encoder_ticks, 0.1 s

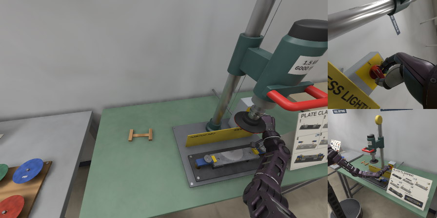R joints 25 24 47 51 107 -45 -118, 565 -529 163, 87 -23 -44, 46 6 88, 20, tips 12 24 104, 19 57 105, 5 56 105, -8 34 54, -18 34 47. Torso joints 804. Base. Camera 132 -10 668, 72 -6 -69, -8 -100 0
2331,2319,2586,2627,3263,1531,710,20,12,24,104,19,57,105,5,56,105,-8,34,54,-18,34,47,804,0,0,2048

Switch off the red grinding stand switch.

2332,2320,2586,2625,3263,1531,710,25,13,20,105,20,58,105,5,58,106,-8,34,56,-17,32,49,804,0,0,2048
